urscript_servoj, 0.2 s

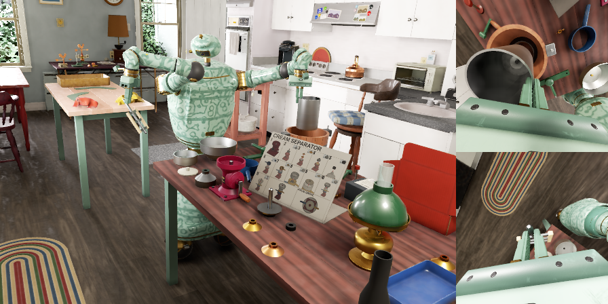R joints 120 -10 70 120 25 110 -19, 273 -506 337, -11 -14 -98, -74 67 -1, 10. L joints 121 29 -87 60 151 -139 47, 616 249 351, 0 1 -100, -63 -78 -1, 3. Torso joints 236. Base. Camera 2045 -1011 709, -81 49 -32, 51 86 4
servoj([2.1016, -0.1808, 1.2221, 2.0965, 0.4374, 1.9176, -0.3325]) # right
rq_move(232) # right
servoj([2.1057, 0.5087, -1.5131, 1.0420, 2.6290, -2.4266, 0.8118]) # left
rq_move(247) # left
set_torso([0.236])
set_base([0.000, 0.000, 0.0000])

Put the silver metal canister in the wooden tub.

servoj([2.1026, -0.1815, 1.2220, 2.0965, 0.4360, 1.9185, -0.3325]) # right
rq_move(254) # right
servoj([2.0878, 0.5200, -1.5054, 1.0645, 2.6030, -2.4080, 0.8069]) # left
rq_move(255) # left
set_base([0.000, 0.000, -0.0002])
